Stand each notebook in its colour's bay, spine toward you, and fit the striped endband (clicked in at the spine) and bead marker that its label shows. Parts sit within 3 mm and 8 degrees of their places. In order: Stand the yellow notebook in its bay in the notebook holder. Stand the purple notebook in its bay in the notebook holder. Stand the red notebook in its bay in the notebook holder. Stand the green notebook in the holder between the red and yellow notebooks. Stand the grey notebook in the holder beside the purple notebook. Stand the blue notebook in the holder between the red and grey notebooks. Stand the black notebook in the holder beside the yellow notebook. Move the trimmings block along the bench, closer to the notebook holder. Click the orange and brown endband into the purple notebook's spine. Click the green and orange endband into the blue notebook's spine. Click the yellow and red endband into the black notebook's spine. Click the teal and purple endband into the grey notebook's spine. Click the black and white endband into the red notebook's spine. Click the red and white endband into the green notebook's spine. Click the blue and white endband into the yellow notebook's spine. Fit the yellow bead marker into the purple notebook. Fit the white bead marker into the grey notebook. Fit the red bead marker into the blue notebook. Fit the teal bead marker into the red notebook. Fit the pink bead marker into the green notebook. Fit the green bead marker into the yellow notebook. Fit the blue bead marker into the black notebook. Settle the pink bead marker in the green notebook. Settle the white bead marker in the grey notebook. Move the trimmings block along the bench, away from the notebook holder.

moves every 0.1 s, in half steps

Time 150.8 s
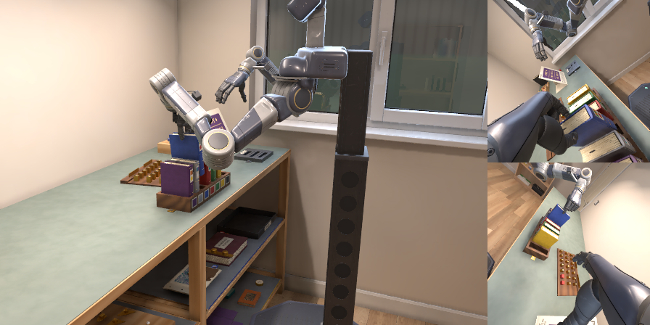C516 R494567744486599503436493423096t515472614i521621615m504622616r487622613l472617592e568573774 L454582640499599513467512406014t514473624i515433625m507455562r490457556l478458551e488575565

L504522499
L502504500
hold
hold
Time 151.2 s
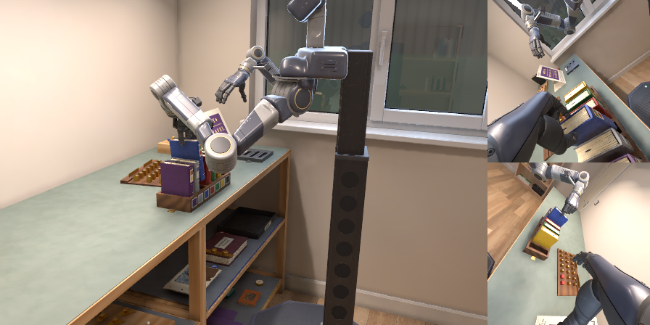C516 R494567744486599503436493423096t515472614i521621615m504622616r487622613l472617592e568573774 L454585640499599512467511406014t514473624i515433625m507455562r490457556l478458551e489577565

hold
hold
L502494500
hold
hold
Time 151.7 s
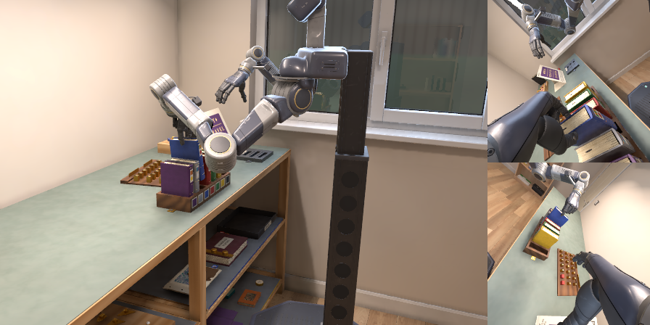C516 R494567744486599503436493423096t515472614i521621615m504622616r487622613l472617592e568573774 L454585640499599512467511406014t514473624i515433625m507455562r490457556l478458551e489577565

hold
hold
Lt505469488
hold
hold
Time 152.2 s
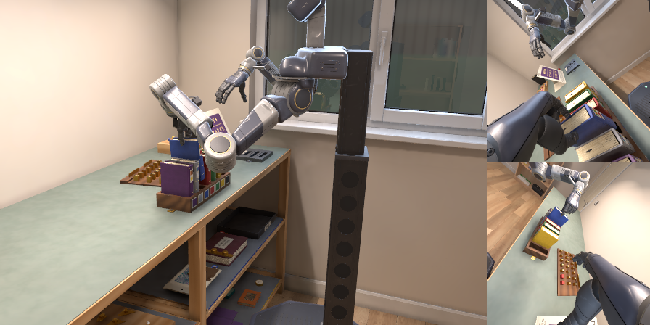C516 R494567744486599503436493423096t515472614i521621615m504622616r487622613l472617592e568573774 L454585640499599512467511406014t515473624i515433625m507455562r490457556l478458551e489577565

L503508497502500498500
L503520497501500494500
L504520499
L502516500
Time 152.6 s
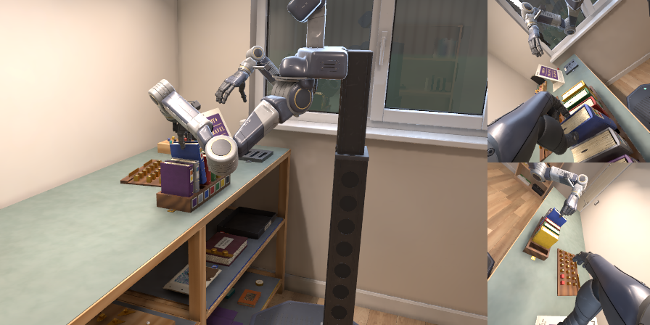C516 R494567744486599503436493423096t515472614i521621615m504622616r487622613l472617592e568573774 L454589640502599513468513406014t515474624i515433625m507455562r490457556l478458551e490579565

L502510500
L502506498
L499502496
L496500493
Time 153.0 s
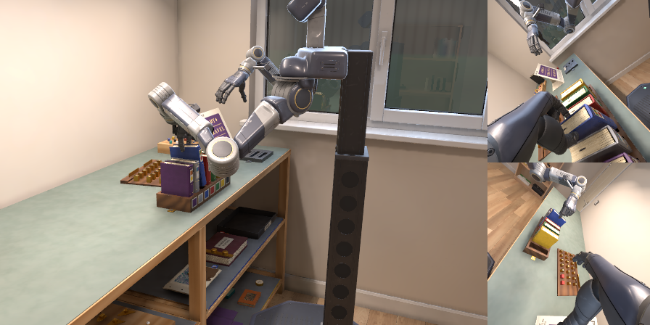C516 R494567744486599503436493423096t515472614i521621615m504622616r487622613l472617592e568573774 L454591640502599513468513406014t515474624i515433625m507455562r490457556l478458551e491580565

L494498493
L493500495
L496502499
L497504503
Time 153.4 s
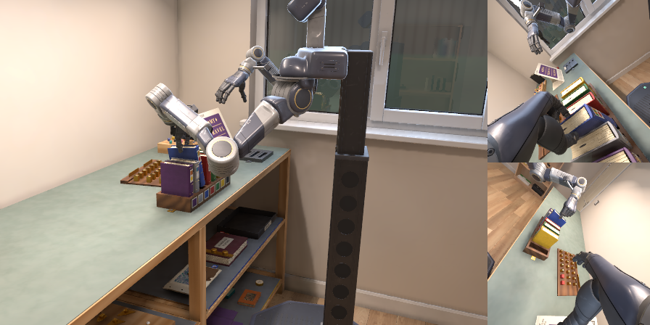C516 R494567744486599503436493423096t515472614i521621615m504622616r487622613l472617592e568573774 L452592639502599513467513406014t515474624i515433625m507455562r490457556l478458551e491580566

L501508504498500502500
L505510505499500504500
L516512507498500509500
L524512507495500513500
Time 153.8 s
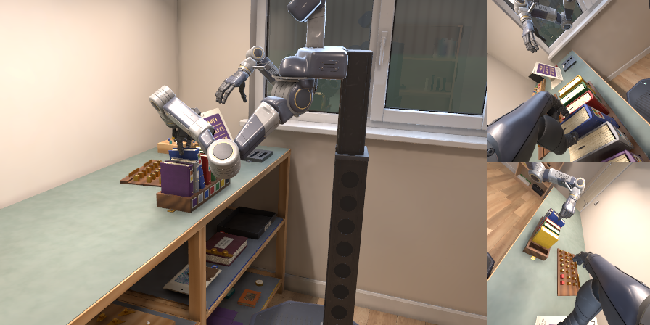C516 R494567744486599503436493423096t515472614i521621615m504622616r487622613l472617592e568573774 L454595641497599511467509406014t514473624i515433625m507455562r490457556l478458551e492581566

L528514508493500514500
L528516506493500514500
L519520504496500509500e513508493
L508520500
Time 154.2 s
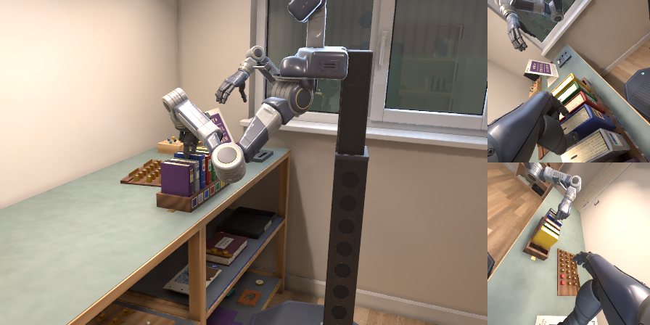C516 R494567744486599503436493423096t515472614i521621615m504622616r487622613l472617592e568573774 L458599642489599506466502406014t514473624i515433625m507455562r490457556l478458551e495584565

L502514498
L502508498
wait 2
L502498500
hold
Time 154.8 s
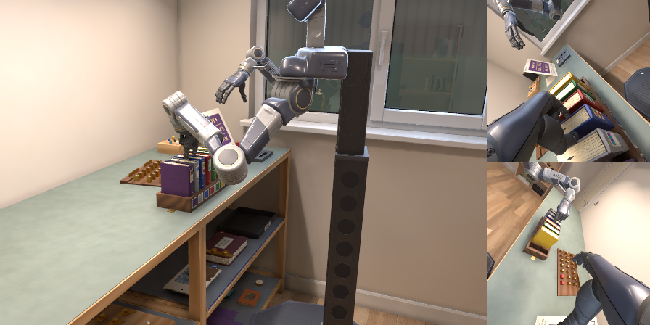C516 R494567744486599503436493423096t515472614i521621615m504622616r487622613l472617592e568573774 L458601642489599507466503406014t514473624i515433625m507455562r490457556l478458551e496585565

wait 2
Lt502484496i503516496
Lt499500500i500501500
Lt500502500i500499500
Lt500503500i500498500
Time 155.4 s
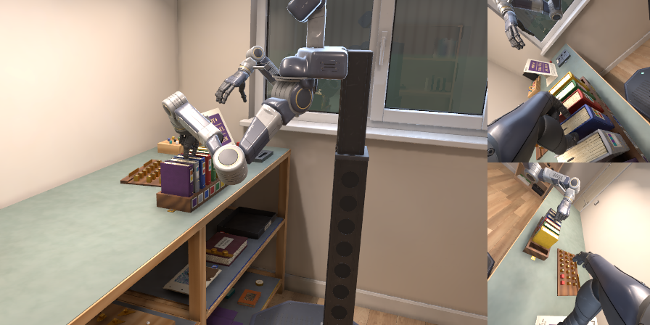C516 R494567744486599503436493423096t515472614i521621615m504622616r487622613l472617592e568573774 L458601642489599507466503406017t514475624i515432626m507455562r490457556l478458551e496585565

Li500498500
hold
Lt500501500i500498500
hold
L502498498t500502499
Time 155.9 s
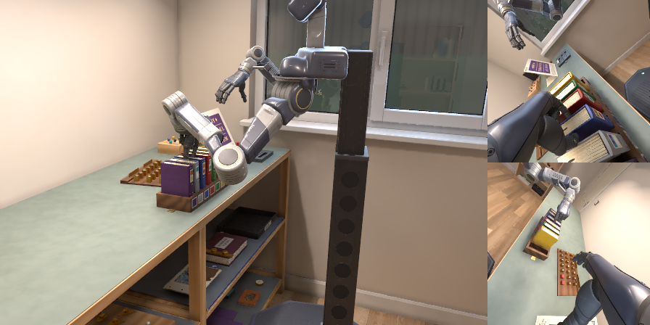C516 R494567744486599503436493423096t515472614i521621615m504622616r487622613l472617592e568573774 L458601642489599507466503406019t514477624i515429626m507455562r490457556l478458551e496585565

Li499499499
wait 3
Lt500501501i500500501
hold
hold
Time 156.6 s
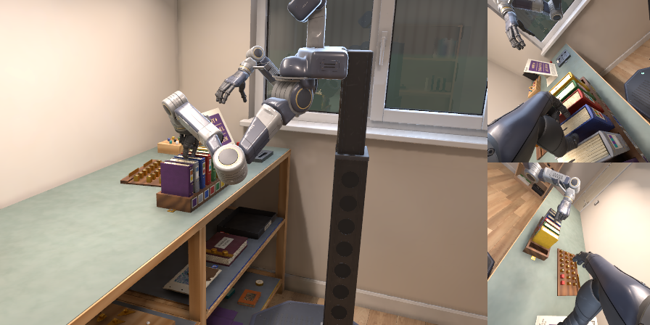C516 R494567744486599503436493423096t515472614i521621615m504622616r487622613l472617592e568573774 L458601642489599507466503406021t514478624i514429625m507455562r490457556l478458551e496585565

Lt501501501i501500500
L502502500t501501500
hold
L502502498i500499500
hold
Lt501500500
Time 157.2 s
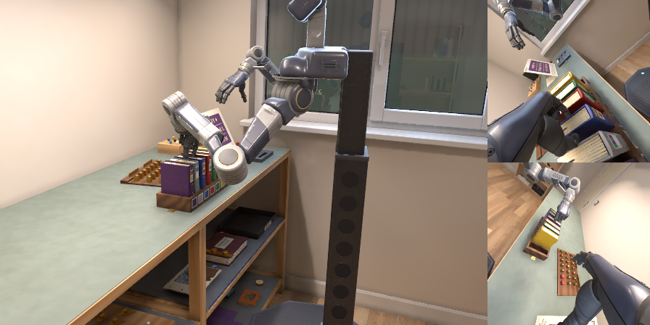C516 R494567744486599503436493423096t515472614i521621615m504622616r487622613l472617592e568573774 L458601642489599507466503406020t515477624i515429625m507455562r490457556l478458551e496585565

R504498501t500504502i500497503m500496503r500495503l500495504 L502496498t501506500i500494500m500501503r500501502l500501501
R518500517500508500500t500512507i500489508m500488508r500487508l500488509e529494500 L501478494t501507500i500492500m500501506r500502505l501503503
R532500536498518500500i500488508m500488508r500487508l500489509e559492498 L501460484500498502500t500507501i500492500r500501504l501502505
R550500555496528501500t500509505i500485507m500487506r500488506l500489507e573502487 L495464450499490506500t500506501i500497500m499500506r500503504
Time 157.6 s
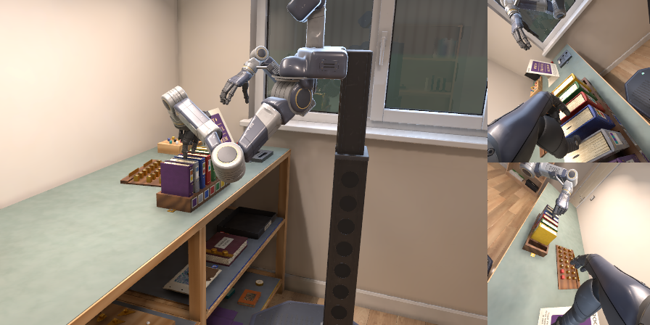C516 R499568750486599503430493429096t515483620i521611622m504611623r487610620l472604602e574572774 L457596639488599506467502406029t515483624i515421625m507456568r490458560l479461555e495583564

R564500568494532501500t500505503i500484505m500487503r500488502l500490505e573516476 L490480414496482509500i500502500m499500506r500502504l500500502
R566500572494534501500t500503502m500488501r500488501l500493504e566520472 L487490399496478511500t500499500m500501505l500500502
R562502569496534501500t500506503i500491501m500489501r500488500l500492504e547524472 L484492395496476511500
R549500557498528500500t500512502i500489500m500488500r500488500l500493503e528520478 L484492395496476511500r500500502l501500502
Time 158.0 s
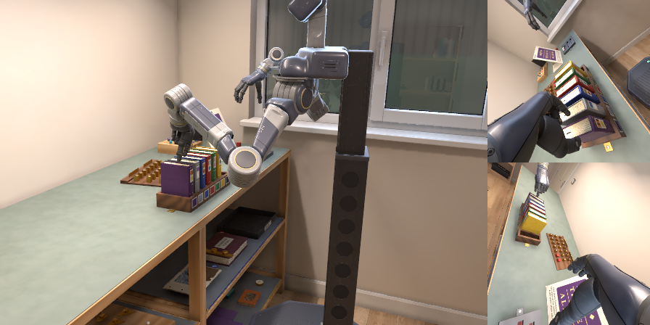C516 R512568765486599503414489450092t515488623i521595626m504596625r487595622l472594607e588576768 L453594617479598501484498401028t516483624i515424625m506457574r490461564l478461557e506584555

R535500542498520498500t500512501i500490499m500488500r500488500l500490503e519510486 L484492397496476509500t499498500i500501500m500500501
R519500521t500511501i500490500m500488500r500488500l500490501 L484494397496476511500l500500502
Rt500513500i500490500m500490500r500495500l500496500 L484494395496476511500r500499501l500500502
Rt500513500i500495500m500495500r500495500l500497499 L484492395494476511500
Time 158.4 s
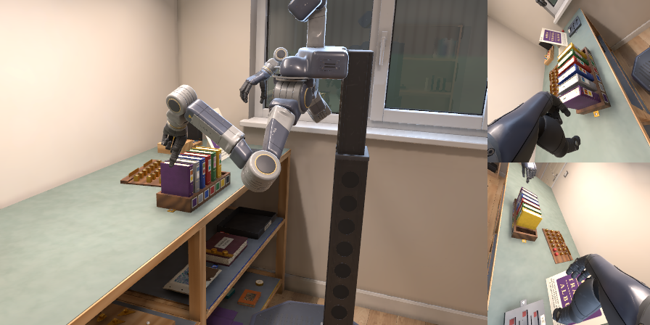C516 R516568769486599502411489455062t515504625i521582626m504582625r487583622l473584609e591578766 L449592594472596494503495400026t515482624i515425625m506457574r490460566l478461559e517585549

Rt500511500i500496500m500496500 L484492397494476511500e541494479
Rt500502500i500497500l500498500 L484492397496476511500e539492480
R502500500t501511499i500491499m500495499 L484492397496474511500e534496485
Rt500502500i500499500m500499500 L484492397494474511500e528496488
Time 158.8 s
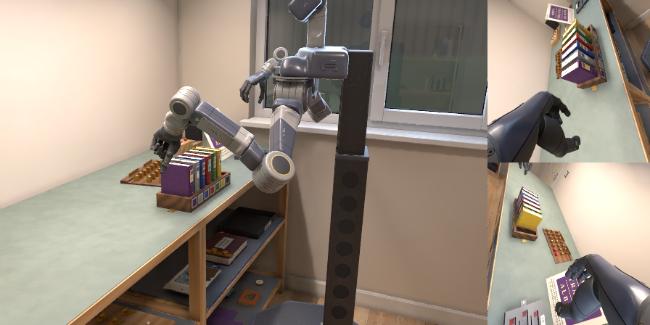C516 R516568769487599503411489455047t516515624i521575625m504578625r487580622l473582609e591578766 L445591571466593485522493403026t515482624i515425625m506457574r490460566l478461560e525584545

Rt500513499i500496500m500497500 L484492397494476511500e526494488
Rt499498500i500505500m500502500 L484492397495476513500
Ri500503500m500502500 L484492397495474513500
L484492397494474511500
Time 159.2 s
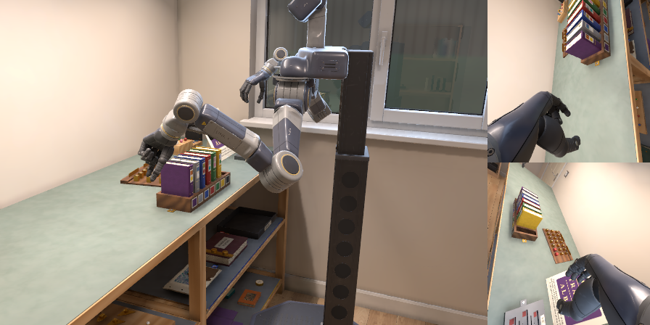C516 R516568769487599503411489455048t515516624i521579625m504579625r487580622l473582609e591578766 L441589548461589475541492409026t515482624i515425625m506457574r490460566l478461560e530583543

L485492399496476511500e510488490
L485492399497476513500e510486490
L484490397495474513500e504486491
L484492397494474511500e498486492
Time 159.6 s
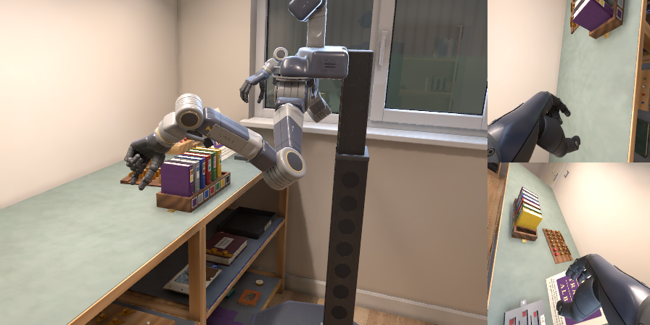C516 R516568769487599503411489455050t515514624i521579625m504579625r487580622l473582609e591578766 L437587525460584465558494419026t515482624i515425625m506457574r490460566l478461560e532580541

L483492399494476511500e494484491
L483492399496476511500e492482490
L483490399496476511500e488480490
L484492403494478511500e486480493
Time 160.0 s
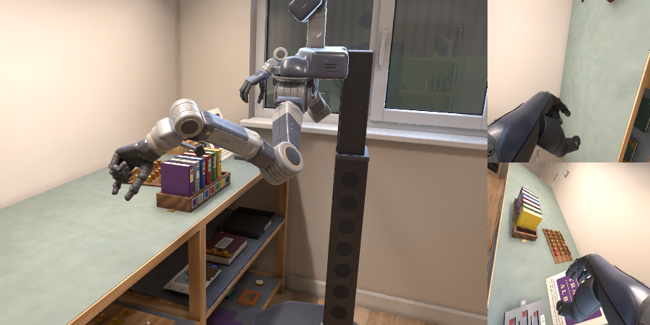C516 R515568769487599503411489455050t515514624i521579625m504579625r487580622l473582609e591578766 L433586502460580456572497431026t515482624i515425625m506457574r490460566l478461560e530576539

L485492411494480511500
L489494429496484509500
L491494449497488507500
L496496472
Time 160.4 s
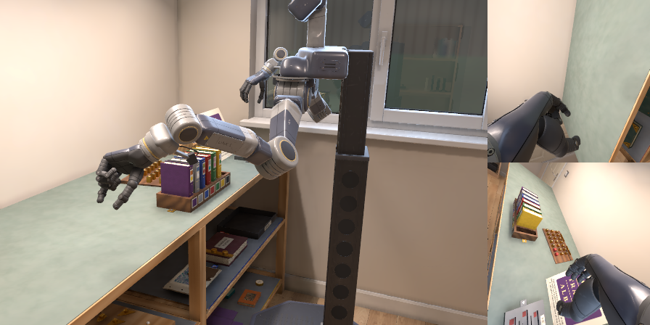C516 R516568769487599503411489455050t515514624i521579625m504579625r487580622l473582609e591578766 L431585487461577450579500439026t515482624i515425625m506457574r490460566l478461560e526572537

hold
hold
L502498502
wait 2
R502500502 L502498502
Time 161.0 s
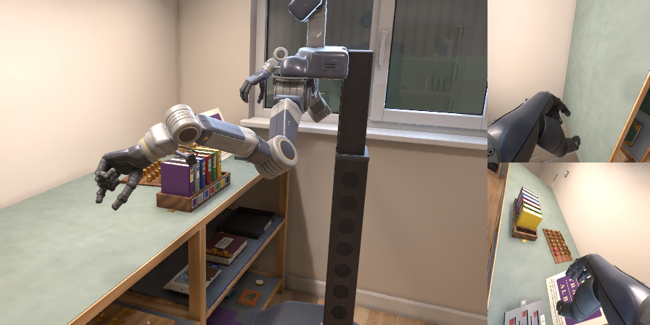C516 R516568769487599503411489455050t515514624i521579625m504579625r487580622l473582609e591578766 L431585487461577449579500439026t515482624i515425625m506457574r490460566l478461560e526571537

R501500504 L503496503
hold
L502498502
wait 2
B500500498
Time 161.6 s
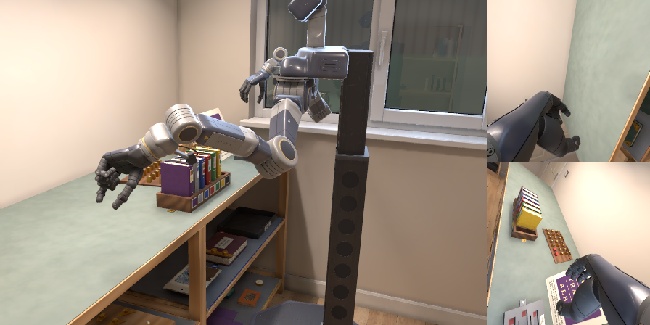C516 R515568769487599503411489455050t515514624i521579625m504579625r487580622l473582609e591578766 L431584487461577449579500439026t515482624i515425625m506457574r490460566l478461560e526572537

B500499492
B501498484
B501496475
B501495466
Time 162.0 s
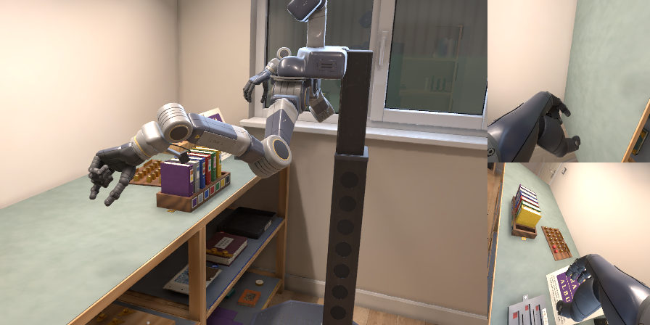C516 R521568772487599504409489459050t515514624i521579625m504579625r487580622l473582609e596578766 L423585494459577451576500435026t515482624i515425625m506457574r490460566l478461560e520572541

B501494458
B502493451
B502492444
B502491438
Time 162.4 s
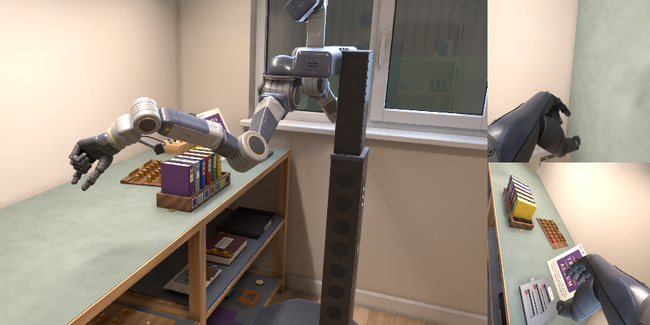C516 R539568782487599505404489473050t515514624i521579625m504579625r487580622l473582609e612578765 L402584521452577458566500425026t515482624i515425625m506457574r490460566l478461560e505572553

B502490433
B502490428
B502489424
B502489422
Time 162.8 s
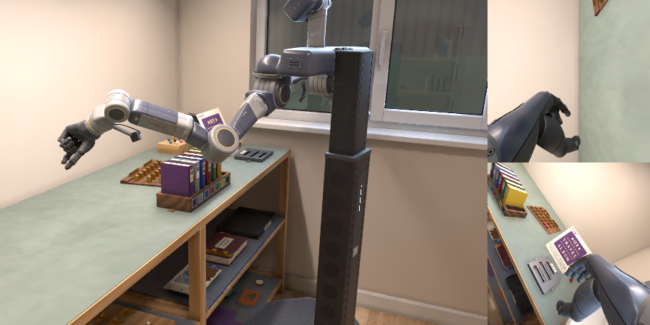C516 R569568791489599508401489494050t515514624i521579625m504579625r487580622l473582609e636578758 L378584566444577469548500412026t515482624i515425625m506457574r490460566l478461560e485572574

B502488420
B502488419
B502488418
B502489420
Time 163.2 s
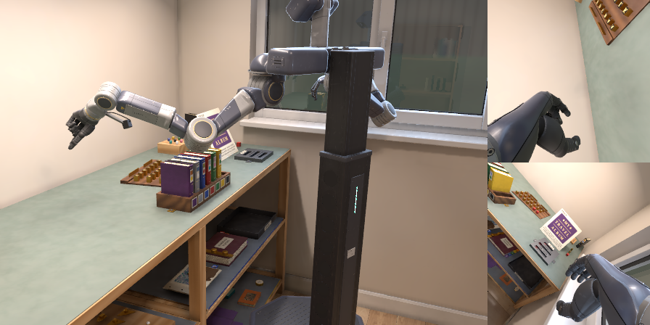C516 R604568793491599510402489519050t515514624i521579625m504579625r487580622l473582609e661578744 L364584622438577484525500403026t515482624i515425625m506457574r490460566l478461560e470572603

B502489422
B502489425
B502490428
B502491432
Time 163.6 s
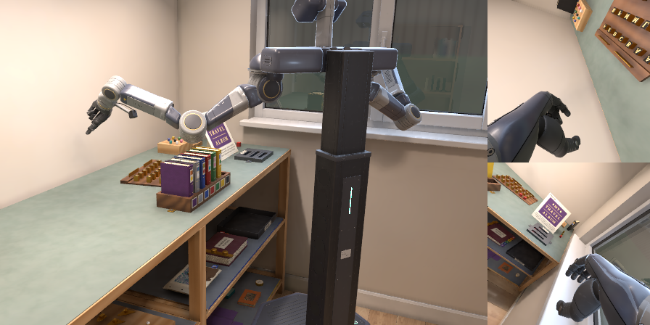C516 R636568787494599512409489541050t515514624i521579625m504579625r487580622l473582609e681578726 L363584676436577498502500400026t515482624i515425625m506457574r490460566l478461560e462572633

B502491438
B502492445
B502493452
B501494458
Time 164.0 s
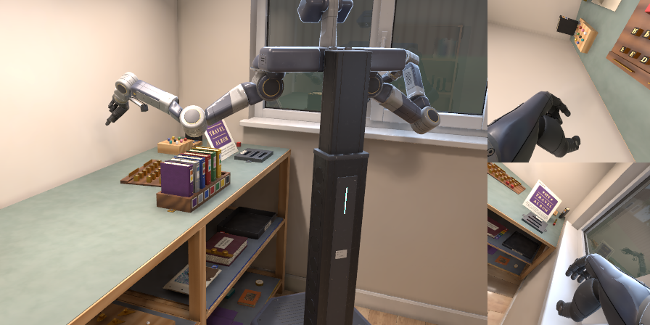C516 R658568778496599513418489556050t515514624i521579625m504579625r487580622l473582609e692578710 L371584715437577509485500401026t515482624i515425625m506457574r490460566l478461560e460572656

B501495466
B501497475
B501498484
B500499492
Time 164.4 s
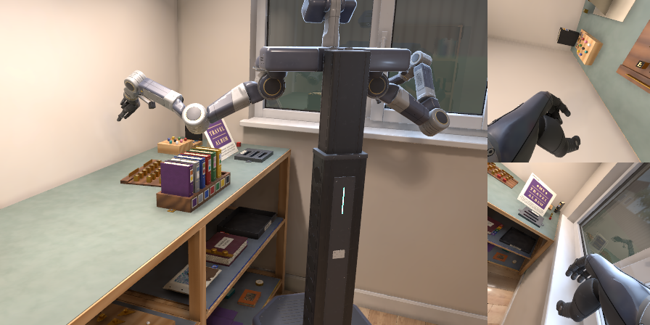C516 R669568772497599513423489562050t515514624i521579625m504579625r487580622l473582609e697578702 L377584733438577515477500403026t515482624i515425625m506457574r490460566l478461560e461572667

B503499493
B509498484
R502500500500502500500 B517496469
B524495454
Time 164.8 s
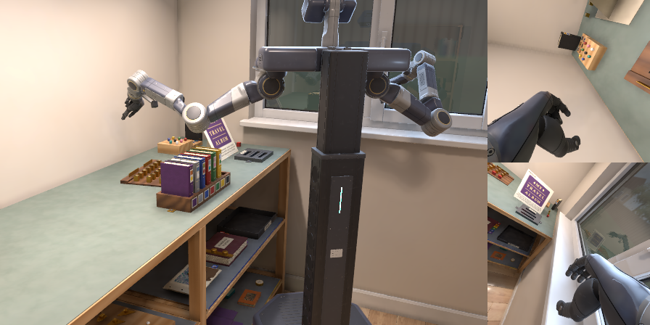C516 R673568770498599514426489567050t515514624i521579625m504579625r487580622l473582609e698578700 L380584747439577518472501404026t515482624i515425625m506457574r490460566l478461560e461572677

B530493443
B534491435
B537490431
B537490429
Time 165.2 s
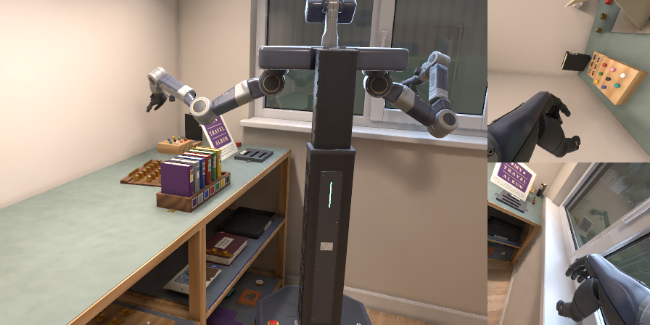C516 R692568767501599514441489580050t515514624i521579625m504579625r487580622l473582609e703578692 L400585800443577529454500411026t515482624i515425625m506457574r490460566l478461560e466572716

R502500496 B536491430
B533491435
B529493444
B524494455
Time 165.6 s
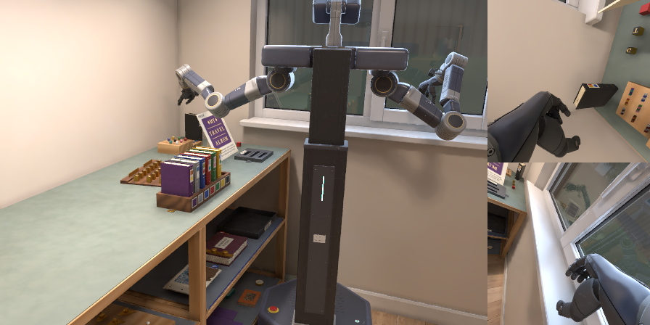C516 R710568759503599513458489590050t515514624i521579625m504579625r487580622l473582609e706578684 L430584850450577540437500422026t515482624i515425625m506457574r490460566l478461560e478572753

B517496468
B509498483
hold
hold
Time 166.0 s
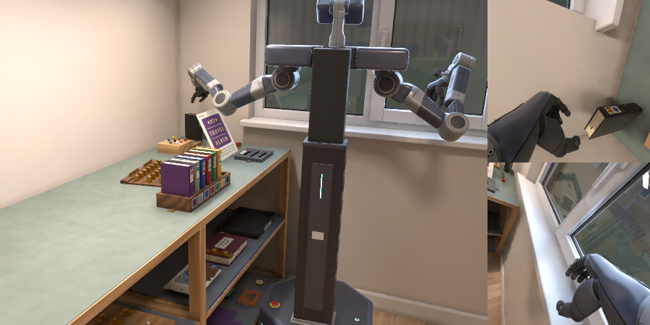C516 R716568756504599513463489592050t515514624i521579625m504579625r487580622l473582609e706578681 L442584864452577543433500426026t515482624i515425625m506457574r490460566l478461560e484572764

hold
hold
hold
hold
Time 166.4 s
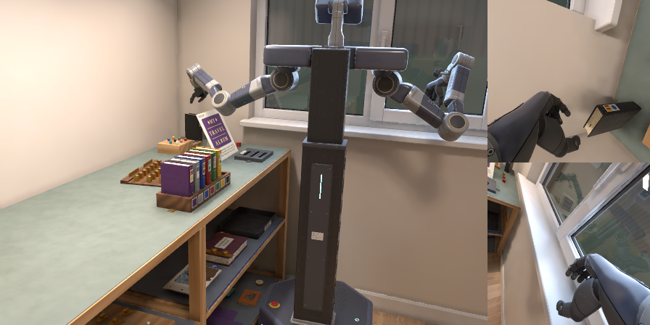C516 R715568756504599513463489592050t515514624i521579625m504579625r487580622l473582609e706578681 L441584863453577543433500426026t515482624i515425625m506457574r490460566l478461560e484572764

hold
hold
hold
hold
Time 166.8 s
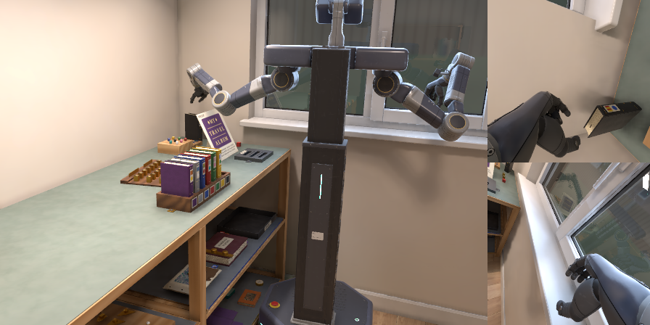C516 R715568756504599513463489592050t515514624i521579625m504579625r487580622l473582609e706578681 L441584863453577543433500426026t515482624i515425625m506457574r490460566l478461560e484572764

L496512507
L489528518
L483540526500498500500
L481546527
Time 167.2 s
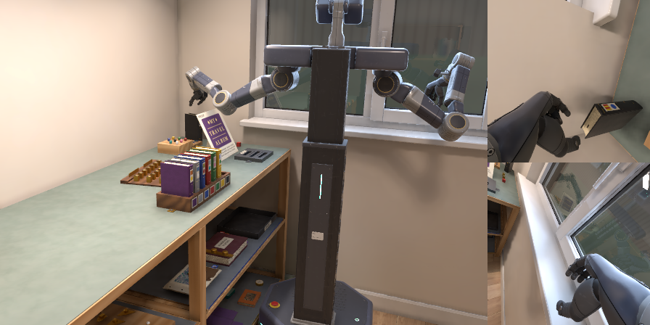C516 R715568756504599513463489592050t515514624i521579625m504579625r487580622l473582609e706578681 L439590867453577543433500426026t515482624i515425625m506457574r490460566l478461560e485571768

L487542519
L492532509
L498516501
L501504498
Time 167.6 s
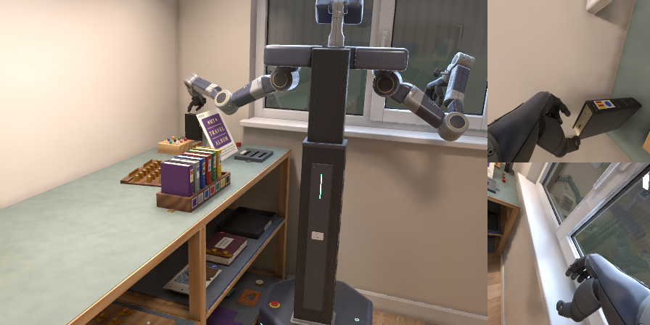C516 R715568756504599513463489592050t515514624i521579625m504579625r487580622l473582609e706578681 L437597870452577543433500425026t515482624i515425625m506457574r490460566l478461560e486572771

hold
hold
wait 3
L501512498
L502524499
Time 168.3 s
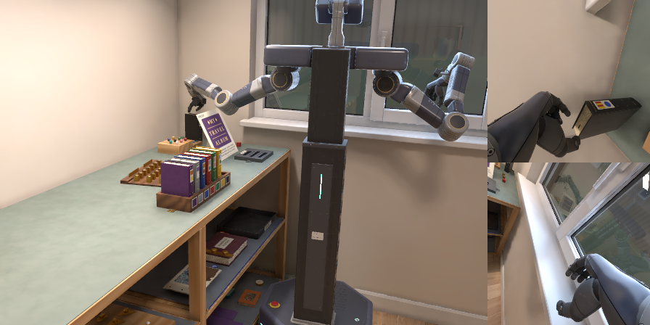C516 R715568756504599513463489592050t515514624i521579625m504579625r487580622l473582609e706578681 L437598870452577543433500425026t515482624i515425625m506457574r490460566l478461560e486572771

L502530499502500499500
L501528498
L501526496
L499522498
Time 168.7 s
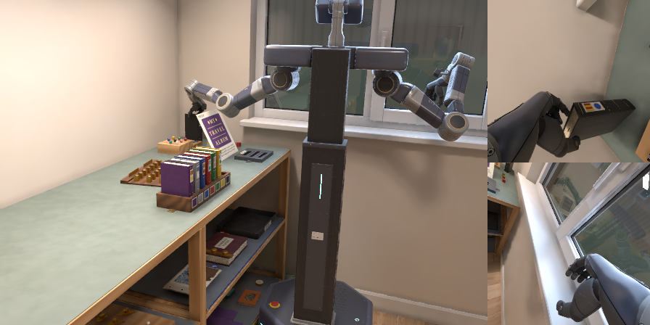C516 R715568756504599513463489592050t515514624i521579625m504579625r487580622l473582609e706578681 L437605870452577543433501425026t515482624i515425625m506457574r490460566l478461560e488575771

L499512498
hold
hold
Lt500496500i500504500
Lt500489500i500512500
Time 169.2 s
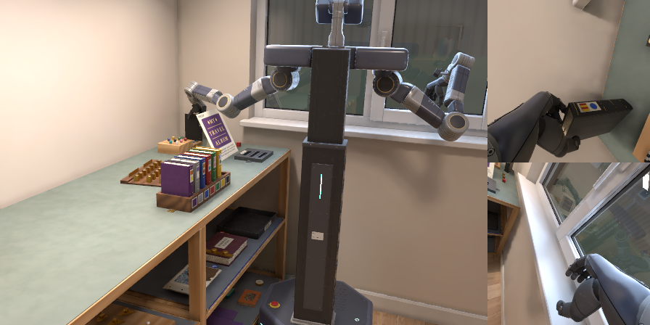C516 R715568756504599513463489592050t515514624i521579625m504579625r487580622l473582609e706578681 L437607870452577543433501425025t515481624i515425625m506457574r490460566l478461560e488576771

Lt500489500
Lt500489500i500511500
Lt501496498i501506498
Lt502484495i503518494m500500497r500500497l501500498
